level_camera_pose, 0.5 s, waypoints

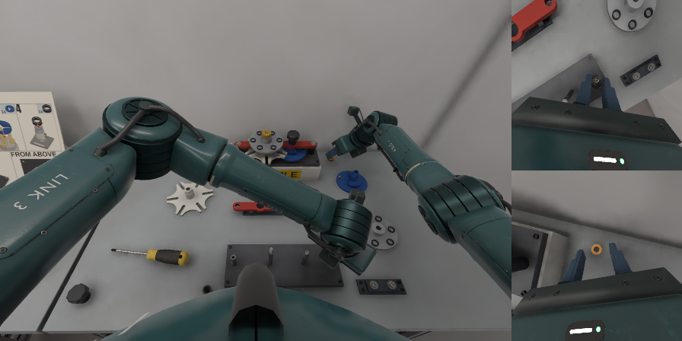R 273 525 596, -23 86 46, 90 0 44, 44. L 176 492 226, 22 95 24, 73 0 -69, 19. Base. Head 0 46. Camera 565, 0 72 70, 100 0 0
R568631399477586546590500544044 L544623306522595524573500431019 B500500500 E500500

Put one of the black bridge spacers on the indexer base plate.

L544626306522595524573501431000
